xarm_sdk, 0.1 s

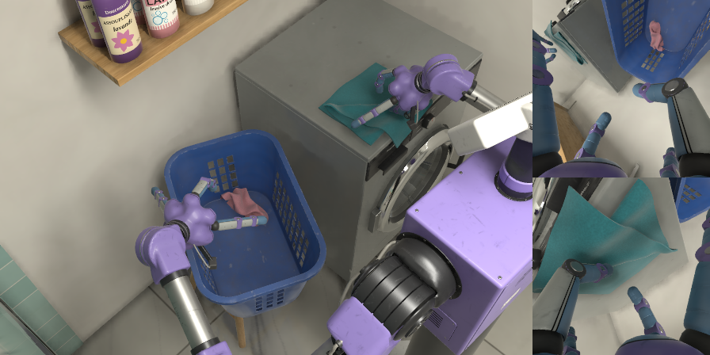R 561 -364 933, 61 -1 -79, 79 4 61, 42, tips 0 -32 179, 146 0 157, 0 29 179, -146 0 157. L 581 270 1000, 41 -71 -57, -29 49 -82, 59, tips 0 39 179, 144 0 160, 0 -39 179, -144 0 160. Camera -158 644 2226, 47 -35 -81, -65 -76 -5
right.set_servo_cartesian([561.3, -364.5, 932.6, 142.7, 1.8, 91.3])
right.set_gripper_position(182)
right.move_thumb(0.0, -32.2, 179.5)
right.move_index(146.2, 0.0, 157.4)
right.move_middle(0.3, 29.3, 178.7)
right.move_ring(-146.1, 0.0, 157.2)
left.set_servo_cartesian([581.0, 269.5, 999.7, -124.8, -0.2, -150.0])
left.set_gripper_position(258)
left.move_thumb(0.0, 39.5, 178.9)
left.move_index(143.6, 0.0, 159.8)
left.move_middle(0.0, -39.5, 178.7)
left.move_ring(-143.6, 0.0, 159.8)

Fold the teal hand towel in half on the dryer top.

right.set_servo_cartesian([532.8, -358.3, 936.4, 133.9, 3.0, 88.7])
right.set_gripper_position(171)
right.move_thumb(0.0, -29.5, 179.1)
right.move_index(146.8, 0.0, 157.1)
left.set_servo_cartesian([581.2, 269.6, 999.3, -124.9, -0.2, -150.0])
left.set_gripper_position(257)
left.move_index(146.5, 0.0, 157.0)
left.move_middle(0.0, -39.8, 178.8)
left.move_ring(-146.4, 0.0, 157.0)
